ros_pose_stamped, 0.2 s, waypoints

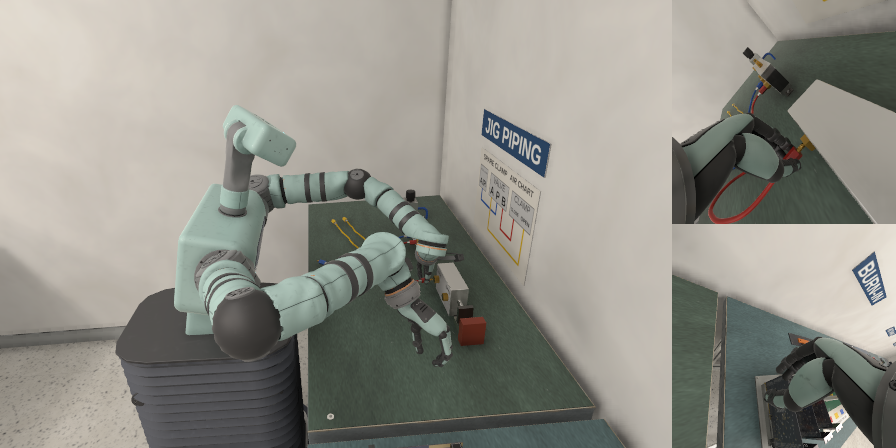R 491 -365 214, -1 0 -100, 71 -70 0, 25, tips 13 20 105, 17 58 105, 3 58 105. L 603 109 54, 0 0 -100, 2 -100 0, 8, tips 14 -29 104, 19 -50 107, 3 -49 105. Base. Camera 317 -950 781, 2 90 -44, 100 -5 -5
right_pose: {position: {x: 0.4909, y: -0.3648, z: 0.2137}, orientation: {x: -0.922, y: -0.387, z: 0.002, w: 0.002}}
right_gripper: {position: 0.0248}
right_thumb: {thumb_x: 0.0127, thumb_y: 0.0205, thumb_z: 0.1047}
right_index: {index_x: 0.0175, index_y: 0.0580, index_z: 0.1050}
right_middle: {middle_x: 0.0035, middle_y: 0.0577, middle_z: 0.1051}
left_pose: {position: {x: 0.6035, y: 0.1087, z: 0.0543}, orientation: {x: 1.000, y: 0.008, z: 0.000, w: 0.001}}
left_gripper: {position: 0.0082}
left_thumb: {thumb_x: 0.0144, thumb_y: -0.0288, thumb_z: 0.1042}
left_index: {index_x: 0.0189, index_y: -0.0501, index_z: 0.1072}
left_middle: {middle_x: 0.0033, middle_y: -0.0490, middle_z: 0.1048}
base: {forward: 0.0000, left: 0.0000, turn_left: 0.000}

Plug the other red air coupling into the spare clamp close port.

right_pose: {position: {x: 0.4907, y: -0.3652, z: 0.2136}, orientation: {x: -0.921, y: -0.389, z: 0.002, w: -0.001}}
right_gripper: {position: 0.0244}
right_thumb: {thumb_x: 0.0123, thumb_y: 0.0209, thumb_z: 0.1043}
right_index: {index_x: 0.0176, index_y: 0.0582, index_z: 0.1049}
right_middle: {middle_x: 0.0035, middle_y: 0.0580, middle_z: 0.1058}
left_pose: {position: {x: 0.6061, y: 0.1081, z: 0.0531}, orientation: {x: 1.000, y: 0.003, z: -0.001, w: 0.001}}
left_gripper: {position: 0.0001}
left_thumb: {thumb_x: 0.0167, thumb_y: -0.0497, thumb_z: 0.0953}
left_index: {index_x: 0.0171, index_y: -0.0348, index_z: 0.1017}
left_middle: {middle_x: 0.0040, middle_y: -0.0406, middle_z: 0.1015}
base: {forward: 0.0001, left: 0.0003, turn_left: 0.000}
